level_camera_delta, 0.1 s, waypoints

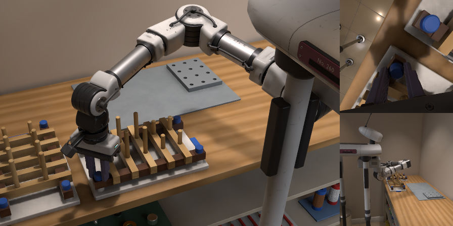R -179 791 877, 0 100 0, -93 0 37, 26. Base. Camera 855, 0 57 82, 100 0 0

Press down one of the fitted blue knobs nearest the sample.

R500500500499500500494 B500500500
